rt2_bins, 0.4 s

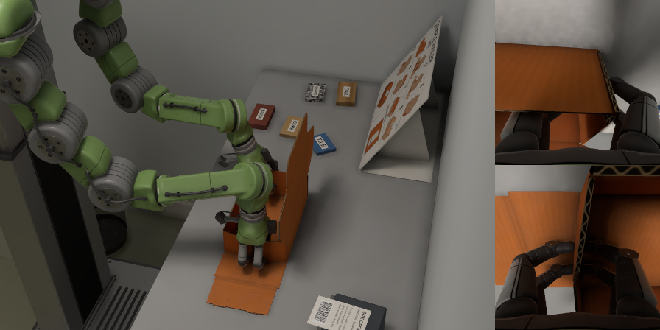R 524 -112 0, 1 0 -100, -4 100 0, 0, tips 19 -9 128, 18 7 130, -18 7 126, -18 -9 128. L 498 105 18, 36 2 -93, -5 100 0, 11, tips 18 29 134, 18 2 127, -18 2 127, -18 28 140. Base. Camera 875 -1180 1253, -24 72 -65, 96 28 -4

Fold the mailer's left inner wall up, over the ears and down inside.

0 129 131 173 128 128 128 255 127 135 124 128 114 118 128 120 125 128 139 122 128 128 128 128 128 128 254 128 128 128 128 126 129 128 126 130 128 128 128 128 128 128
